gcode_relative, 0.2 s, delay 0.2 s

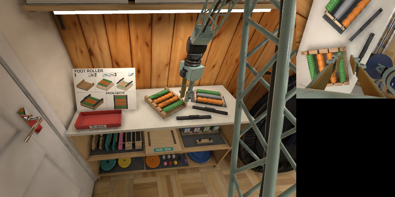R 711 -103 115, -1 -1 -100, -96 -27 1, 40. Base. Head -5 40. Camera 64 202 665, 76 -7 -64, -9 -100 0

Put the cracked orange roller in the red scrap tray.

G91 G1 X21.4 Y12.0 Z-7.6 A-0.1 B0.1 C4.0 S40.0
